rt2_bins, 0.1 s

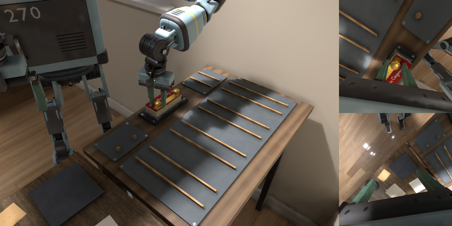R 425 -80 255, 0 0 -100, 0 100 0, 110. L 270 298 65, 0 0 -100, -65 -76 -1, 34. Base. Camera 976 110 627, -73 24 -64, 32 95 -2

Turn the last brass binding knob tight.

0 128 128 128 128 128 128 0 128 128 128 128 128 165 177 128 128 128
